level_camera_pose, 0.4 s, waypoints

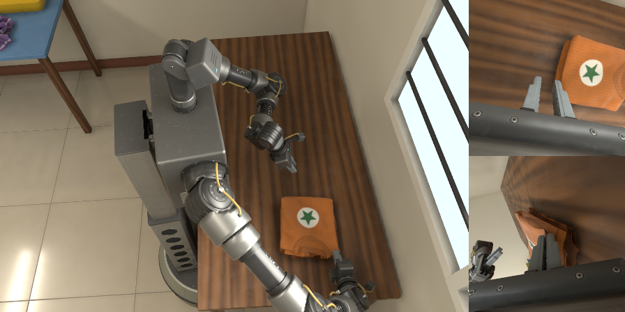R 306 1363 426, -5 47 88, 2 88 -47, 3. L 166 1245 727, 44 89 -8, -4 -7 -100, 20. Base. Camera 1427, -4 85 53, 100 4 0
R577841357495547588502588453003 L541811432544589492496493400020 B500500500

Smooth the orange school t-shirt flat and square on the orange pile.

R576840357495547588502588453014
